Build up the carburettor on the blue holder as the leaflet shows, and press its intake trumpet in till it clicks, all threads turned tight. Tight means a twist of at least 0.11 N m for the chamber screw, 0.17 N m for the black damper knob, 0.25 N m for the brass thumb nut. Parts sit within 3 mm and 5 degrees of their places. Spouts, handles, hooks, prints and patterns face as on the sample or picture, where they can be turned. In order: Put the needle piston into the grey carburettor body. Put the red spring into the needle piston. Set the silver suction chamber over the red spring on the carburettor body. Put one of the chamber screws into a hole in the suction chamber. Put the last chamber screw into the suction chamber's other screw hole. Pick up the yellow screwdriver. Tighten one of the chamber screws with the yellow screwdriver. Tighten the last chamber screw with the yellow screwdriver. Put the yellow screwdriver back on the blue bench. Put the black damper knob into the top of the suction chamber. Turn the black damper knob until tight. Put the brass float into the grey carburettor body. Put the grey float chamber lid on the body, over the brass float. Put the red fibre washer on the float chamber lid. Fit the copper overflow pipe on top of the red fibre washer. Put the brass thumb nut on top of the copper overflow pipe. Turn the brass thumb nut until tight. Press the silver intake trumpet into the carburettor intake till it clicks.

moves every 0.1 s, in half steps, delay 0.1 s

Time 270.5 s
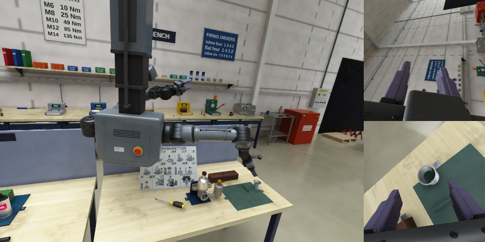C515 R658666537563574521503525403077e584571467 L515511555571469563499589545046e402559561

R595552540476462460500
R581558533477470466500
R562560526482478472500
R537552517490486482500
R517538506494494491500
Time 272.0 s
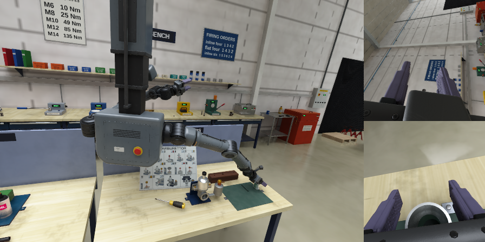C515 R679696546576559526532500405077e580605493 L515511555571469563499589545046e402559561

R500526500498500499460
R500510500500500500460
R501502498
R500502500500500500460
R500502500500500500490
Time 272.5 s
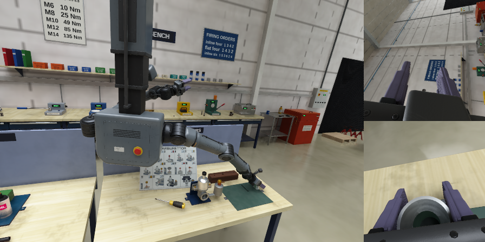C515 R679700546577559526532500405057e578609495 L515511555571469563499589545046e402559561

R500502500500500500490
R500502500500500500490
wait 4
R499490502
R499476502
R501462498
R501456498
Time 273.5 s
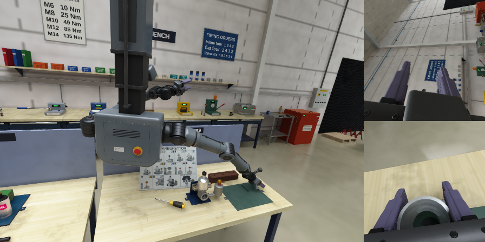C515 R678696546577559526532500405057e580604492 L515511555571469563499589545046e402559561

R502464501
R501476503
R500488500
hold
hold
